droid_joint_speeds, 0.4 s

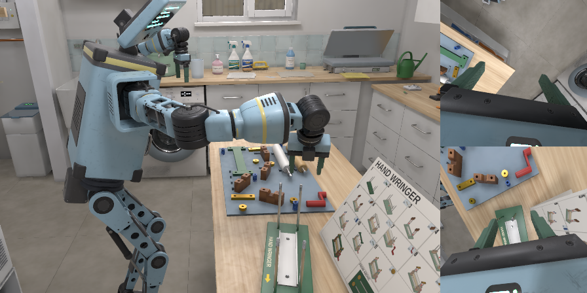R joints 106 86 -82 67 -73 90 -72, 411 -652 231, 21 28 -94, 81 -59 0, 66. L joints 122 63 -79 117 -73 108 -122, 388 304 335, 0 1 -100, 0 100 1, 110. Torso joints 472. Base. Camera -214 -1378 689, 40 83 -38, 90 -44 -1

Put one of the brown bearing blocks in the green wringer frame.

[0.00, 0.02, 0.00, 0.01, 0.01, 0.00, -0.01, 0.40, 0.01, 0.00, 0.01, 0.02, 0.01, 0.00, 0.03, 0.00, 0.000, 0.208, 0.131, 0.016]
